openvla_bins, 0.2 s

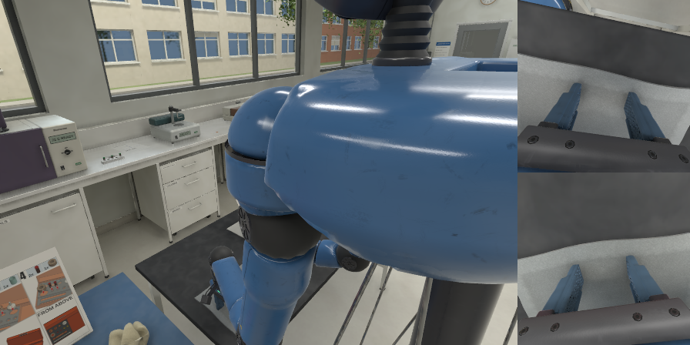R 15 415 1108, 3 92 40, 74 25 -63, 62. L -108 471 989, 3 92 40, -74 -25 63, 62. Base. Camera 832, -3 -92 -39

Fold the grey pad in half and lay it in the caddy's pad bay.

128 128 128 128 128 128 167 128 128 128 127 128 128 168 128 128 128
